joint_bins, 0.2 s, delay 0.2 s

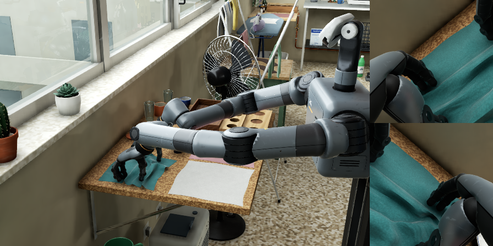R joints 51 44 -52 92 34 -73 63, 692 -156 16, 2 2 -100, 99 -15 1, 66, tips 16 5 123, 27 85 124, 6 89 124, -16 87 121. L joints 82 29 -80 50 -103 46 -151, 726 -10 16, 0 -3 -100, -97 25 -1, 51, tips 16 -12 124, 26 -77 124, 6 -82 124, -16 -81 121. Torso joints 635. Base. Camera 448 1346 794, 6 -92 -39, -100 -7 0

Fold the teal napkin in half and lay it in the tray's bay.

128 128 128 129 128 128 128 127 129 124 128 128 126 128 128 127 128 128 126 128 128 129 128 129 128 128 129 0 128 125 128 127 134 127 128 134 128 129 134 128 128 128 128 128
